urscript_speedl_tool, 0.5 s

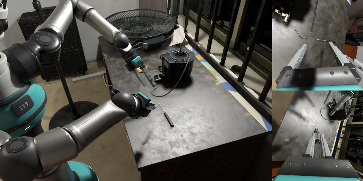R 18 560 568, 34 69 64, 62 -67 40, 16. L 24 603 761, 50 82 -29, 43 -53 -73, 79. Camera 698, -4 64 77, 100 6 0

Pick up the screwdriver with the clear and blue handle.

speedl(in_tool([-0.004, -0.011, -0.055, 0.25, -0.33, 0.69]), a=5) # right
rq_move(255) # right
speedl(in_tool([0.065, -0.124, -0.027, -0.08, 0.76, 0.81]), a=5) # left
rq_move(2) # left
